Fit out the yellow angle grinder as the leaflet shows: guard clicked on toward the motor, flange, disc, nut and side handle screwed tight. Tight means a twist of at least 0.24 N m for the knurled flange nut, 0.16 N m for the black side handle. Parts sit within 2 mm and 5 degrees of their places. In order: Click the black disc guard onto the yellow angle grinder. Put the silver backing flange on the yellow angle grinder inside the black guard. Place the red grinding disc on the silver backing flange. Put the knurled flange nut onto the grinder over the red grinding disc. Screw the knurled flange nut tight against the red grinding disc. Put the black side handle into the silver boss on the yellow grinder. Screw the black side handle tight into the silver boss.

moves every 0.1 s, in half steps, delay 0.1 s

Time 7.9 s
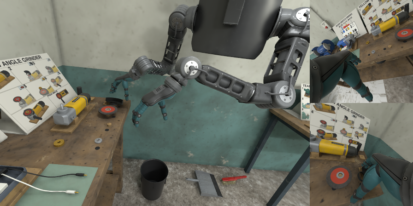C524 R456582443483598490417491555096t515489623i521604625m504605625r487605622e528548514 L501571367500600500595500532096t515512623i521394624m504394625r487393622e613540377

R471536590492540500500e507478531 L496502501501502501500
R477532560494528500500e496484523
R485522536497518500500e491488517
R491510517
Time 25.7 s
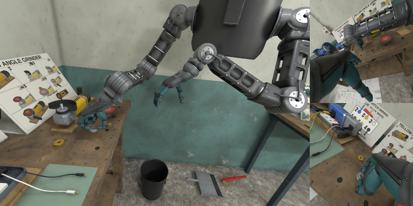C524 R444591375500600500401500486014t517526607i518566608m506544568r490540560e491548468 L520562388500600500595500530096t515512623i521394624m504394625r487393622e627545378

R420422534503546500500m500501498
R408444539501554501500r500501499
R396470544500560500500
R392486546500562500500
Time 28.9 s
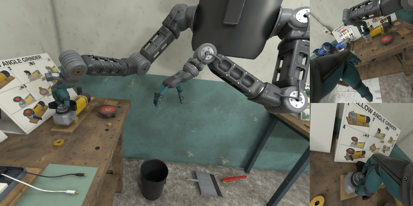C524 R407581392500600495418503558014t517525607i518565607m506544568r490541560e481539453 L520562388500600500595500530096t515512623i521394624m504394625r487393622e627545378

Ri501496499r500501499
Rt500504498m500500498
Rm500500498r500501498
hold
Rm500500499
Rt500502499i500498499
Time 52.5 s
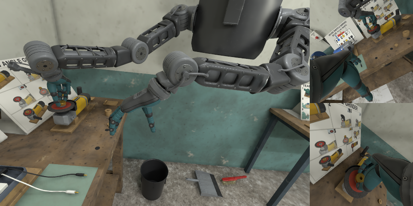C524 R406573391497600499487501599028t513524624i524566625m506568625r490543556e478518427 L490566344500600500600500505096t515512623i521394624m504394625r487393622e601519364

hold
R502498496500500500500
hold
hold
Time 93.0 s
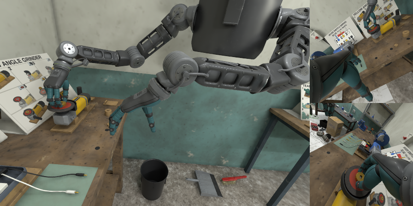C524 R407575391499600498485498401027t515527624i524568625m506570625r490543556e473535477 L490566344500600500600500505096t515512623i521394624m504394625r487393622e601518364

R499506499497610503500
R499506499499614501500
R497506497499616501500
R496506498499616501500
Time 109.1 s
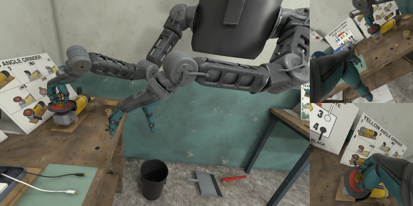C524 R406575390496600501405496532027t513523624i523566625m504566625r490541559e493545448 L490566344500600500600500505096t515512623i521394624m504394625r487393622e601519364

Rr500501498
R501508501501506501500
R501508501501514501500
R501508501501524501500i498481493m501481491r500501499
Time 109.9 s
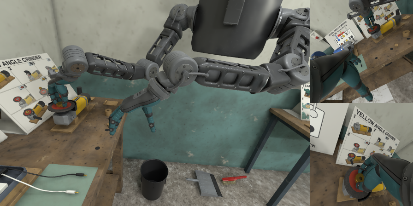C524 R406575390496600502413496548027t513523624i524565625m504566625r490543556e493543443 L490566344500600500600500505096t515512623i521394624m504394625r487393622e601519364

hold
R501508501500518500500
R500508500500534500500
R500508500501542501500
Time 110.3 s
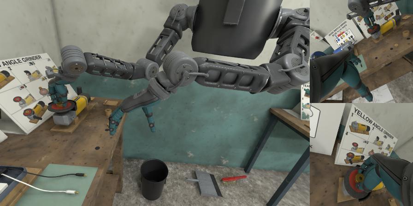C524 R406575390497600501416497555027t513523624i524565625m504566625r490543556e493542442 L490566344500600500600500505096t515512623i521394624m504394625r487393622e601519364

R500508500501540501500
R503508500501528501500
hold
hold
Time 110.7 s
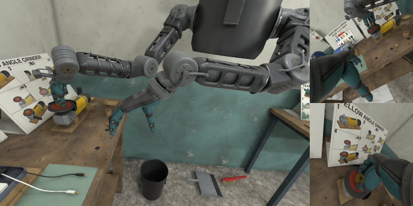C524 R406575391497600502431496572027t513523624i524565625m504566625r490543556e491537435 L490566344500600500600500505096t515512623i521394624m504394625r487393622e601519364

hold
R500508500500516500500
R500508500500534500500
R500508500501542501500
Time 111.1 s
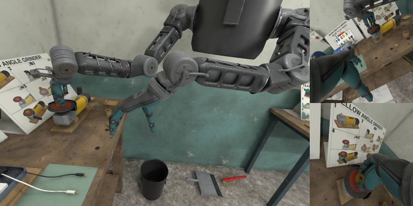C524 R406575391497600502436497576027t512523624i524565625m504566625r490543556e491536434 L490566344500600500600500505096t515512623i521394624m504394625r487393622e601519364

R501508499501540501500
R501508499501526501500
R501508499503512500500m501479490
hold
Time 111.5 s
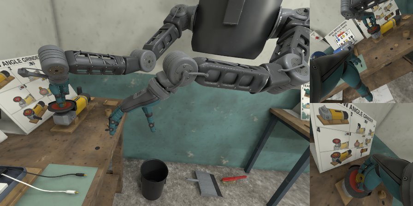C524 R406575391497600503454496589027t511524624i524565625m504567625r490543556e488529428 L490566344500600500600500505096t515512623i521394624m504394625r487393622e601519364

hold
R501508499500514500500
R501508499500526500500t511539484
R500508500501530501500
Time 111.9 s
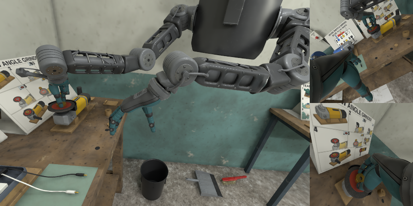C524 R406575391498600503459497591027t511524624i524565625m504567625r490543556e487527427 L490566344500600500600500505096t515512623i521394624m504394625r487393622e601519364

R500506500501528501500
R500506500501520501500
hold
hold
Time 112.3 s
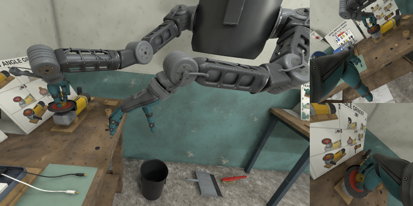C524 R406575391499600503474496597027t512524624i524565625m504567625r490543556e483520423 L490566344500600500600500505096t515512623i521394624m504394625r487393622e601519364

hold
R499506499500508500500
R499506499500512500500
R499506499501516501500
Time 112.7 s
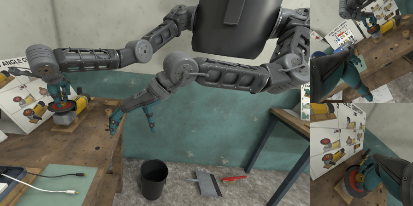C524 R406575391499600503477497597027t512524624i524565625m504567625r490543556e483519423 L490566344500600500600500505096t515512623i521394624m504394625r487393622e601519364

R499506499501516501500
Rt512538485i497480493
hold
hold
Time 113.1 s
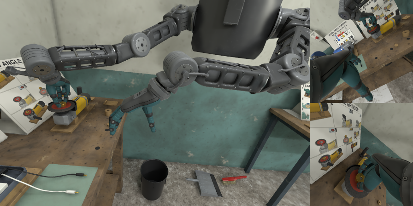C524 R406575391499600504485496599027t511524624i523565625m504567625r490543556e480513421 L490566344500600500600500505096t515512623i521394624m504394625r487393622e601519364

hold
Rt510529491i498485495m501483493
R499506499501496501500t503510498i499495499m501494498
R499504499501478501500t500499500i500501500m500501500
R500504500501456501500t500497500i500503500m499503500
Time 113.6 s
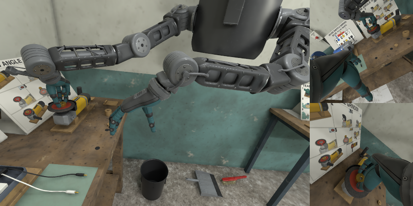C524 R406575391499600504484496599028t511524624i523566625m504568625r490543556e480514421 L490566344500600500600500505096t515512623i521394624m504394625r487393622e601519364

R503504500500432500500t500495500i500505500m499504500
R504504502501414499500t501494500i500507500m501506500r500498504
R506504500503404500500t502495501i500505500m502504500r500497506
R504504502501402501500t503497501m502501500r500498508e532580593
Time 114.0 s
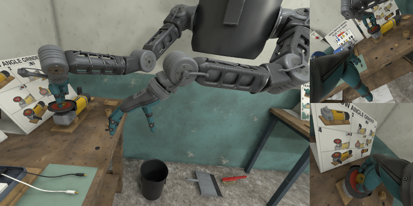C524 R406575390498600503445497583037t513520624i523572626m504573626r490542557e489532430 L490566344500600500600500505096t515512623i521394624m504394625r487393622e601519364

R504504502501400501500
R504506504501402501500m501499500r500500504
R506506503503414500500t498500500
R503506503503430500500
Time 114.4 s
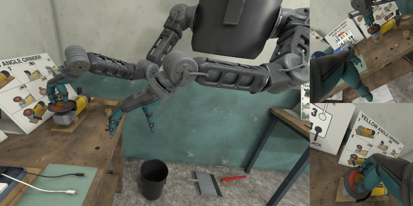C524 R406574390496600501405496530041t518518624i523574625m506574626r490540565e494545448 L490566344500600500600500505096t515512623i521394624m504394625r487393622e601519364

R503506503500458500500t496500500
R501506504500482500500
Rt496499500
R501506501t496499500
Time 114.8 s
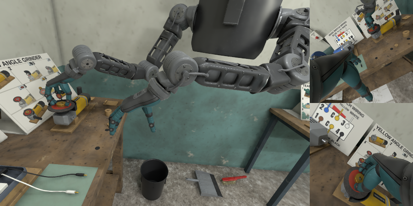C524 R406574390496600500400496498039t517520624i523574625m506574626r490540566e494548457 L490566344500600500600500505096t515512623i521394624m504394625r487393622e601519364

Rt495499500
Rt498504500i500495500m500494500
R503510503
R503512503500502500500t499505500i500495500m500494500
Rt499505500i500495500m500494500
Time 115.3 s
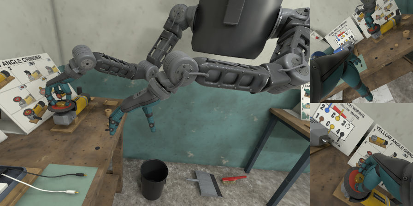C524 R406574390496600500400496498035t516520624i523570625m506569626r490540566e493548457 L490566344500600500600500505096t515512623i521394624m504394625r487393622e601519364

Ri500495500m500499500
Rt499501500i500495500m500500499
R503512503501512501500t500508499i500497499m500495498
R503512503501532501500t501523494i499491497m500487495r500501498
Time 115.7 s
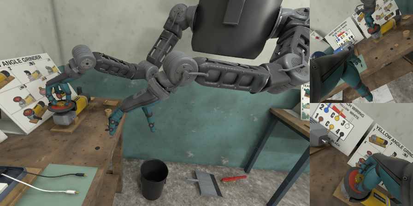C524 R406574390496600500400496498032t516520625i524566626m506568626r490540566e494548457 L490566344500600500600500505096t515512623i521394624m504394625r487393622e601519364

R501512501501550501500t503537487i498484494m499482492r500500497
R501510501500560500500t505541484i497482493m499480491r500500497
R503510503501552501500t508540485m499479491r500500497
R503510503501530501500t509539485i497483494r500500497
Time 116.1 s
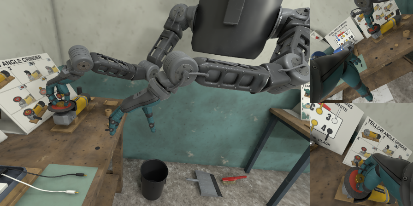C524 R406574390496600500404496527027t512523624i524564625m506567625r490540563e494546448 L490566344500600500600500505096t515512623i521394624m504394625r487393622e601519364

Rt511539485m498478491r500500497
Rr500501497
hold
Rt513539484m499478490r500501497
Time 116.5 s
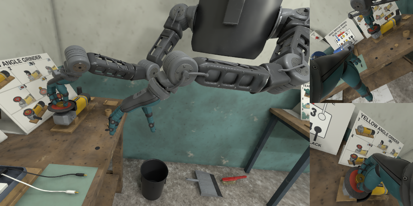C524 R406574390496600501408496539027t510523624i524564625m506567626r490541559e494544445 L490566344500600500600500505096t515512623i521394624m504394625r487393622e601519364

R504510504501504501500
R503510503501510501500
R503510503500516500500i496482493r500501499
R501510501501520499500
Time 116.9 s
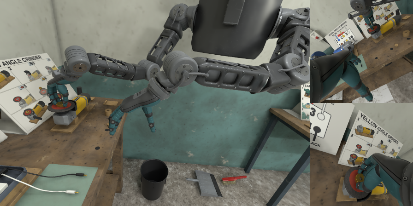C524 R406574390495600501409495541027t513524624i524564625m504567626r490542556e494544444 L490566344500600500600500505096t515512623i521394624m504394625r487393622e601519364

R503508503501520499500
R503508503501514501500
hold
hold
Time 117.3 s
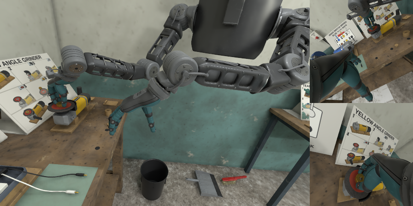C524 R406574390496600502414496550027t513523624i523565625m504566625r490543556e494542441 L490566344500600500600500505096t515512623i521394624m504394625r487393622e601519364

hold
R503508503501522499500
R501508501500542500500
R501508501500552500500t512539484i498480493r500501500
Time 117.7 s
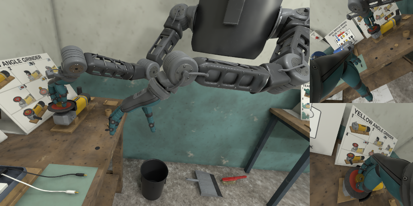C524 R406574390496600502416496554027t513523624i523565625m504566625r490543556e494541440 L490566344500600500600500505096t515512623i521394624m504394625r487393622e601519364

R503508503500550500500
R503508503501534499500
Rt518539484i496483493
hold
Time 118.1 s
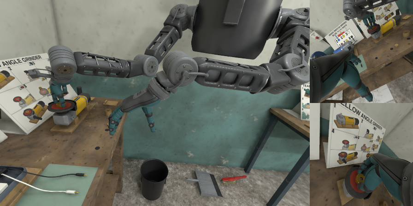C524 R406575390497600503435496576026t508524623i525562625m504567626r490543556e491535432 L490566344500600500600500505096t515512623i521394624m504394625r487393622e601519364

Rt520539484i496483493
hold
Rt512521495i498491497m501488496
Rt499500500i500499500m500499500
R506506503500492500500t500498500i500502500m500502500
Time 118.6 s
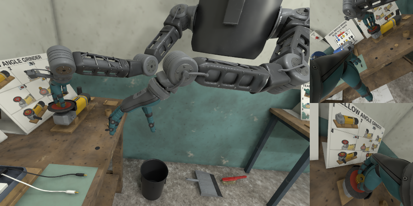C524 R406575390497600503436496576026t508524623i524563625m504567626r490543556e491535432 L490566344500600500600500505096t515512623i521394624m504394625r487393622e601519364

R506504503500474500500t500496500i500504500m499504500e507526531
R506504503501460501500t503494500i500509500m500507499r500499502
R504504504503454500500t505495500i499509500m502507499r500499505
R504504502500462500500t505497500m502502499r500499505
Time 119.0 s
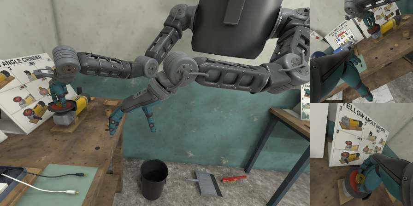C524 R406574390496600502425496566035t510520624i524568625m503572626r490543556e492539437 L490566344500600500600500505096t515512623i521394624m504394625r487393622e601519364

R503504500500478500500t505498501i500502500m502499500r500499505
Rr500499505
Rt503499501r500498504
Rt503499501r500499503
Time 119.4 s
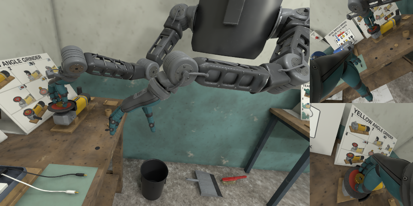C524 R406574391496600502414495552040t515519624i524574625m506574625r490541563e493542441 L490566344500600500600500505096t515512623i521394624m504394625r487393622e601519364

Rt502503501i500496500m500495500
R501506499t500504500
R501508499500502500500t500505500i500496500m500495500
R500510500t500506500i500496500m500495500
